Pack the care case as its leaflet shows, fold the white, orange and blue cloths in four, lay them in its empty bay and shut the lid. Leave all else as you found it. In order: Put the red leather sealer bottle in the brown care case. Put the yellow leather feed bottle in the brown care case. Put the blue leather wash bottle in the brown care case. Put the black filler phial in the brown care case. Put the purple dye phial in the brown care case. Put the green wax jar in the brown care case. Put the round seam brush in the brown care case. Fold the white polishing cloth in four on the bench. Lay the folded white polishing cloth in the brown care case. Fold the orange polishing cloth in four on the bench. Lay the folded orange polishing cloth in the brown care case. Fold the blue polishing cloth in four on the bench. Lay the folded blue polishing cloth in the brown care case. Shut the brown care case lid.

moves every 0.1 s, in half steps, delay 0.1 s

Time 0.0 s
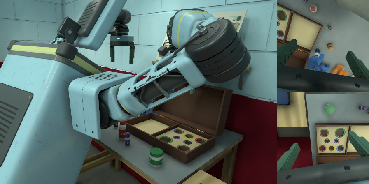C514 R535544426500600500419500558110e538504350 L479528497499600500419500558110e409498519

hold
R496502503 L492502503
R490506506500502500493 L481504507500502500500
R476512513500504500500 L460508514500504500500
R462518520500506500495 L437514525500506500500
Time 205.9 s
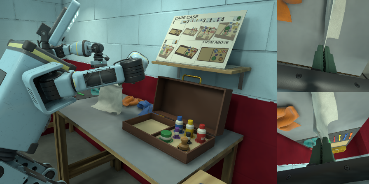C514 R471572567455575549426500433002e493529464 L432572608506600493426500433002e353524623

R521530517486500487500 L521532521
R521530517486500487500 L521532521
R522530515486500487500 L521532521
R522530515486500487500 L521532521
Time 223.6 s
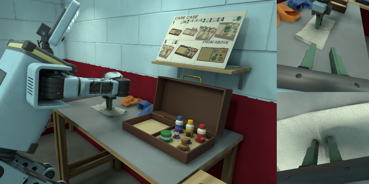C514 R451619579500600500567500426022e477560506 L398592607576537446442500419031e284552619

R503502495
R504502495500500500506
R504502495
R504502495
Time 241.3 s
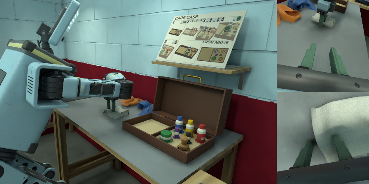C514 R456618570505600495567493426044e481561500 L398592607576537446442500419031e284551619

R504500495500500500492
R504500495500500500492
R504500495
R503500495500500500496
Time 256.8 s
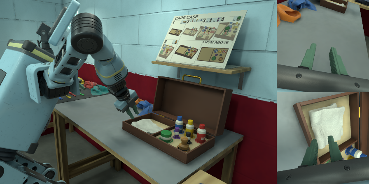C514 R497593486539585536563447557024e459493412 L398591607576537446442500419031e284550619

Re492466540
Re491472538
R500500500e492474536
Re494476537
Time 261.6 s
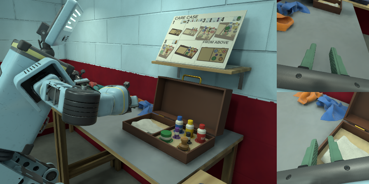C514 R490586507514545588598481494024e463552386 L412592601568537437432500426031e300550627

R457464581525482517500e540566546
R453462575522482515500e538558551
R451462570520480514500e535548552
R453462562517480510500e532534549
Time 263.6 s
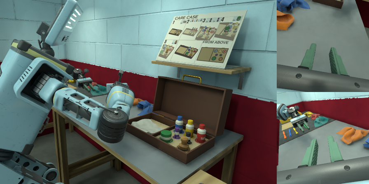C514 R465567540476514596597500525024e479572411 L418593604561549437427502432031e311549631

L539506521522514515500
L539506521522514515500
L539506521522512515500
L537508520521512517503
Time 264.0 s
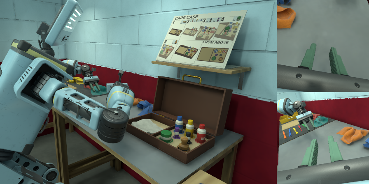C514 R465567540476514596597500525024e479572411 L426594608548564440420504440031e326545633

L539506521521514517500e574470502
L539506521522514515500
L539504521522514515500
L538506523522514515500
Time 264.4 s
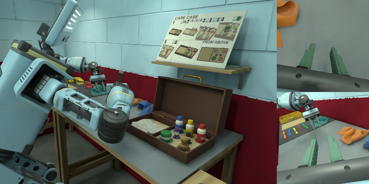C514 R465567540476514596597500525024e479572411 L434595613533578447414503450034e342540633

L538508523522514515500
L537510520523514513500
L538512518523516511500
L540516519525516508500
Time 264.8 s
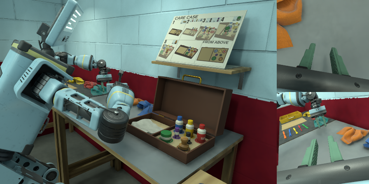C514 R465567540476514596597500525024e479572411 L442597618519589458408501460034e358537630

L540518519523516507500
L538520518523516507500
L541520517524516505500
L541520517524516505500
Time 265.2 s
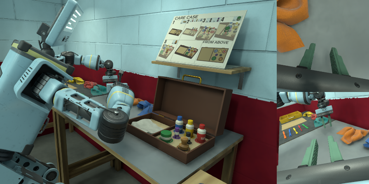C514 R465567540476514596597500525024e479572411 L451601622510596472404502472034e372537624

L540520519524518505500
L540520519524518505500
L540518519524516505500
L536516517524514505500
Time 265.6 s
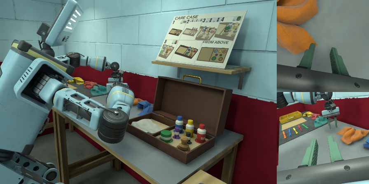C514 R465567540476514596597500525024e479572411 L460606626503599489401501485034e384538617

L527512513518510504500
L517508506510506502500
L509504504504504500500
hold
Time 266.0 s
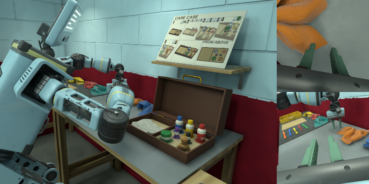C514 R465567540476514596597500525024e479572411 L465608628500600500400500492034e390540612

hold
hold
L500504500500498500503
L502508501
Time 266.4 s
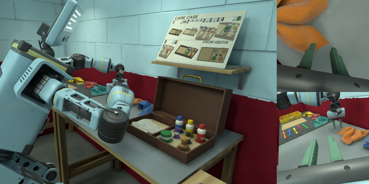C514 R465567540476514596597500525024e479572411 L465608629500600500400500492037e390540612

L504518502500498500500
L506524501500496500500
L506528501500494500500
L506528501500494500500
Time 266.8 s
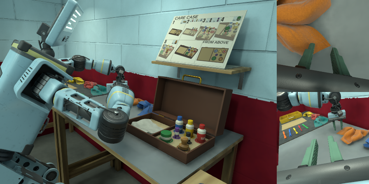C514 R465567540476514596597500525024e479572411 L466613629500600500401500489037e392543611

L504528502
L502528501500498500500
L500522500
L500512500
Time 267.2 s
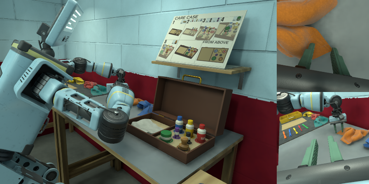C514 R465567540476514596597500525024e479572411 L467618629500600500401500487037e393547610

L500506500
hold
hold
L500500500500500500495
hold
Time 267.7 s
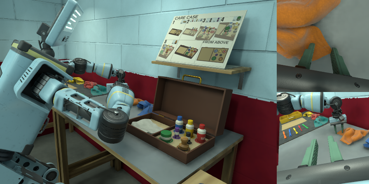C514 R465567540476514596597500525024e479572411 L467619629500600500401500487036e393547610

hold
hold
L500500500500500500496
hold
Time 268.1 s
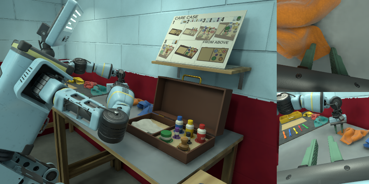C514 R465567540476514596597500525024e479572411 L467619629500600500401500487028e393547610

L500500500500500500496
hold
L500500500500500500496
hold
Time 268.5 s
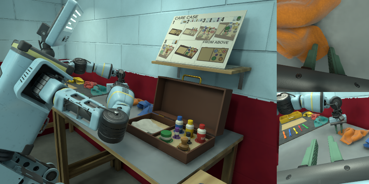C514 R465567540476514596597500525024e479572411 L467619629501600500401500487020e393547610

L500500500500500500496
hold
L500500500500500500496
hold
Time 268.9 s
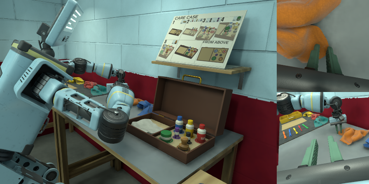C514 R465567540476514596597500525024e479572411 L467619629501600500401501487012e393547610

L500500500500500500497
hold
L500500500500500500497
hold
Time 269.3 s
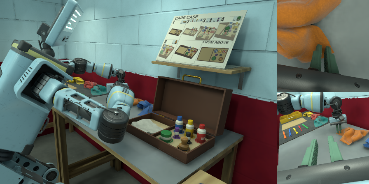C514 R465567540476514596597500525024e479572411 L467619629501600500401501487000e393547610

L500502500500500500507
hold
L500500500
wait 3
L500500500500500500497
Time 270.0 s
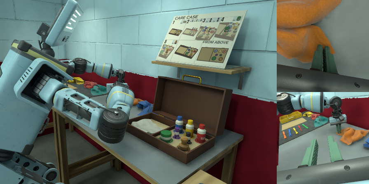C514 R465567540476514596597500525024e479572411 L467619629501600500401501487004e393547610

hold
hold
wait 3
L497498501500500500518
L497496501500500500537
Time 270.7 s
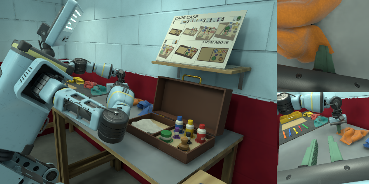C514 R465567540476514596597500525024e479572411 L466619629501600500401500487000e393547610

L499496502
hold
hold
hold
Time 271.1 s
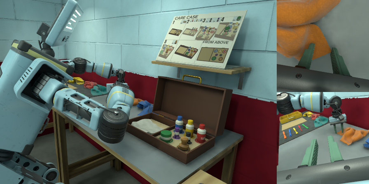C514 R465567540476514596597500525024e479572411 L466618629501600500401501487037e393547610

hold
L500502500
L500504500
L500506500
L500506500
L500506500
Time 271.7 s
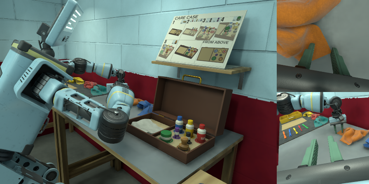C514 R465567540476514596597500525024e479572411 L466619629501600500401501487037e393547610

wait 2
L500504500
L500504500499500502495
Le505496494
L500502500500500500500
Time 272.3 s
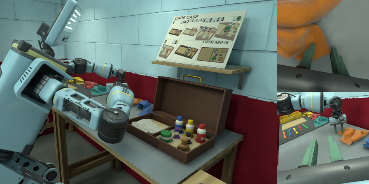C514 R465567540476514596597500525024e479572411 L466619629500600500401500487032e394547609

hold
hold
hold
L500502500500500500496
hold
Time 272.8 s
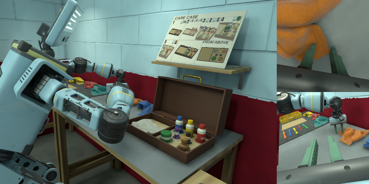C514 R465567540476514596597500525024e479572411 L466619629500600500401500487030e394546609

hold
hold
L500502500500500500496
hold
hold
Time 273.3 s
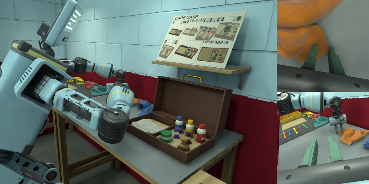C514 R465567540476514596597500525024e479572411 L466619629500600500401500487024e394546609

hold
L499502502500500500496
hold
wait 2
L500502500500500500495
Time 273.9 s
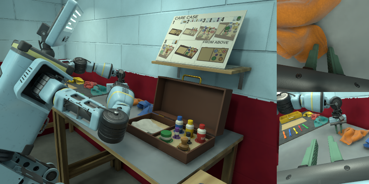C514 R465567540476514596597500525024e479572411 L466619629500600500401500487020e394546609

hold
hold
hold
L499502502500500500496
hold
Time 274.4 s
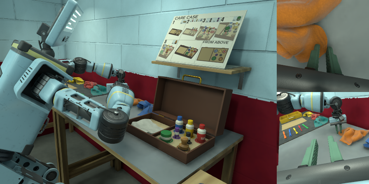C514 R465567540476514596597500525024e479572411 L466619629500600500401500487012e394546609

hold
hold
L500502500500500500497
hold
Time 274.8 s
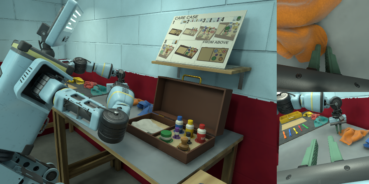C514 R465567540476514596597500525024e479572411 L466619629500600500401500487008e394546609

hold
hold
L501504503500500500497
hold
L500504500500500500507
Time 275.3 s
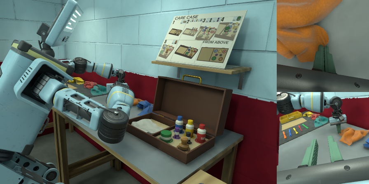C514 R465567540476514596597500525024e479572411 L466619629500600500401500487000e394546609

hold
hold
hold
L499504502500500500497
hold
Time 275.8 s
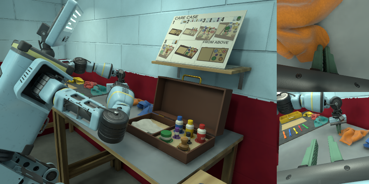C514 R465567540476514596597500525024e479572411 L466619629500600500401500487002e394546609

hold
hold
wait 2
L499490502
L499476502
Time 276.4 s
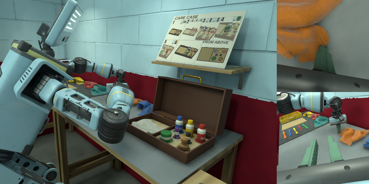C514 R465567540476514596597500525024e479572411 L466619629500600500401500487000e394546609

L500468500
L501470498
L500482500
hold
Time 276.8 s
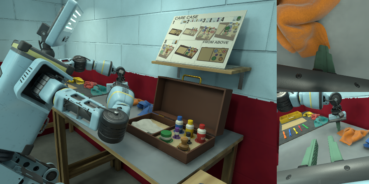C514 R465567540476514596597500525024e479572411 L466613629500600500401500487000e393543610

L500500500
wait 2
L500500500500498500500
L499500502500494500510
L501500503500490500508
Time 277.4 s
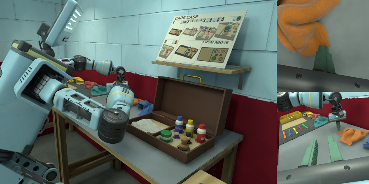C514 R465567540476514596597500525024e479572411 L466613629500600500401500486000e393543610

L501502503500486500503
L502502501500484500500
L501502503500484500507
L501502503500484500500
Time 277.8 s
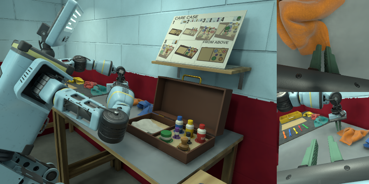C514 R465567540476514596597500525024e479572411 L467613630500600500403500476013e393543609

L501502503500484500504
L501500503500484500500
L500500504500484500504
L501502503500484500500
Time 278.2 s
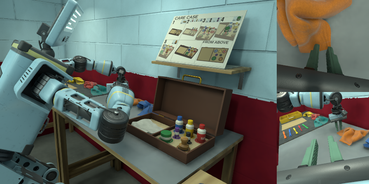C514 R465567540476514596597500525024e479572411 L467613630500600500407500464021e394543609

L501502503500484500504
L501500503500484500500
L501500503500484500504
L501502503500484500500
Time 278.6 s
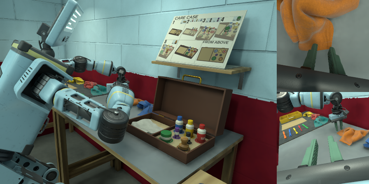C514 R465567540476514596597500525024e479572411 L467613631500600500412500453029e394544608

L501502503500484500504
L501502503500484500500
L501502503500484500504
L501502503500484500500
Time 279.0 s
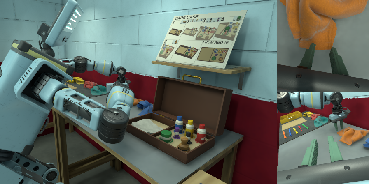C514 R465567540476514596597500525024e479572411 L467614631500600500418500443037e395545608

L501502503500484500504
L499502502500484500500
L499504502500484500500
L501516503500488500500
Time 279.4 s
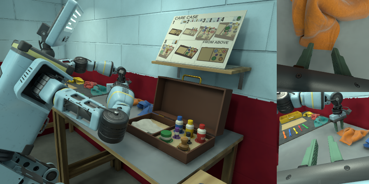C514 R465567540476514596597500525024e479572411 L467614632500600500426500433041e395545608

L501528503
L499526502500498500500
L500516500
L500508500
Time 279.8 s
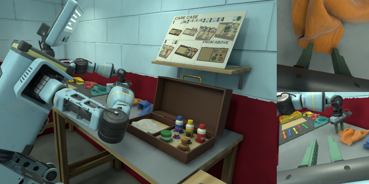C514 R465567540476514596597500525024e479572411 L467619632500600500429500430041e396548607

hold
hold
L500504500500500500496
hold
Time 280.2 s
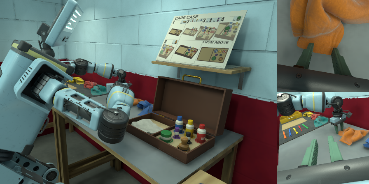C514 R465567540476514596597500525024e479572411 L467619632500600500429500430037e396548607

hold
hold
L500504500500500500496
hold
hold
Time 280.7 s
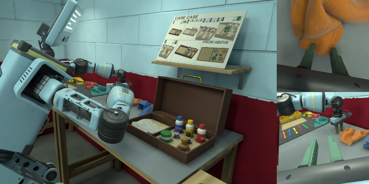C514 R465567540476514596597500525024e479572411 L467619632500600500429500430033e396548607

L500504500500500500495
hold
hold
L500504500500502500496
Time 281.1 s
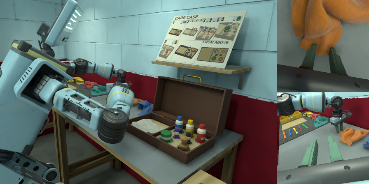C514 R465567540476514596597500525024e479572411 L467619632500600500429500430028e396548607

hold
hold
L500504500500500500496
hold
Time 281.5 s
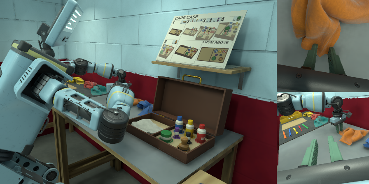C514 R465567540476514596597500525024e479572411 L467619632500600500428500430021e396548607

hold
L500504500499500502495
hold
L500504500500500500500
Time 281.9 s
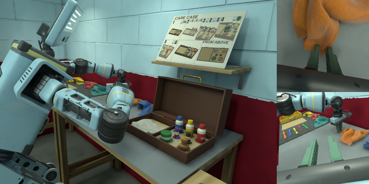C514 R465567540476514596597500525024e479572411 L467619632500600500429500430016e396549606

hold
hold
hold
L498504499500500500496
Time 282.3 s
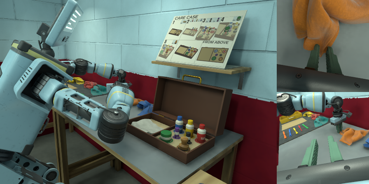C514 R465567540476514596597500525024e479572411 L467619632500600500429500430016e396548607

hold
hold
L500504500
L500504500499500502497
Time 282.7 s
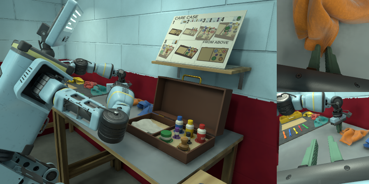C514 R465567540476514596597500525024e479572411 L467619632500600500429501430012e396548607

hold
hold
hold
L500504500500500500497
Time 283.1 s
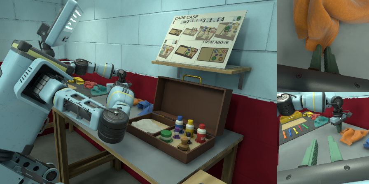C514 R465567540476514596597500525024e479572411 L467619632500600500429500430008e396548607

hold
L498504499500500500504
hold
L500504500500502500497
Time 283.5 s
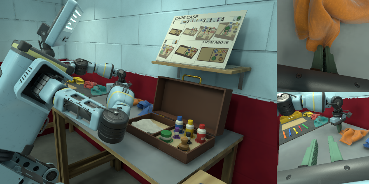C514 R465567540476514596597500525024e479572411 L467619632500600500429500430003e396548607

hold
hold
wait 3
L498494499
L499480497
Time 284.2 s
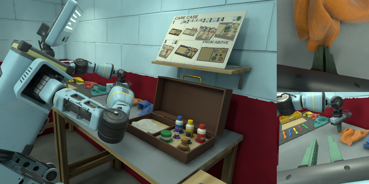C514 R465567540476514596597500525024e479572411 L467619632500600500428500430002e396548607

L498456495
L498436490
L497424488498500499500
L497424483496500498500
